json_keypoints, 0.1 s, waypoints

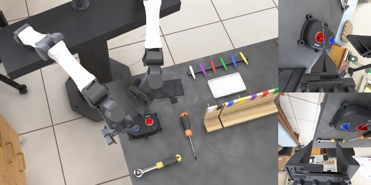R 651 -109 878, 64 16 -75, -7 99 14, 75. L 587 10 848, 31 -67 -67, 31 -60 74, 0. Camera 1100 -267 2271, -38 19 -90, 45 89 0
{"right": {"points": [574.3, -127.4, 967.9, 654.7, -155.4, 870.9, 647.7, -61.7, 884.5]}, "left": {"points": [550.2, 90.5, 929.2, 590.1, 3.8, 855.6, 584.0, 15.9, 840.9]}}

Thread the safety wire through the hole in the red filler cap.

{"right": {"points": [574.1, -127.5, 968.7, 653.7, -155.6, 871.0, 646.6, -61.8, 884.5]}, "left": {"points": [549.5, 89.0, 930.0, 591.8, -0.6, 860.3, 581.9, 19.6, 836.2]}}
